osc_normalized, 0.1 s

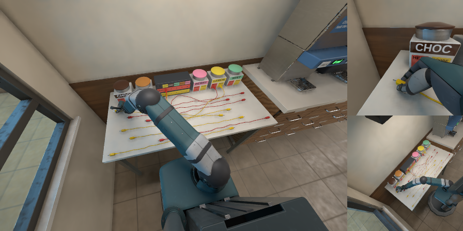R 642 472 14, 5 66 -75, 100 -9 -1, 3, tips 16 34 125, 16 60 127, 6 44 74. Base. Head -12 55. Camera 10 158 733, 56 -12 -82, -21 -98 0

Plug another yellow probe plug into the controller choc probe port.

[0.000, 0.000, 0.000, 0.000, 0.000, 0.000, 1.00, 0.007, 0.059, -0.024, 0.011, -0.057, -0.026, 0.000, 0.000, -0.010, 0.000, 0.000, 0.000, 0.000, 0.000]
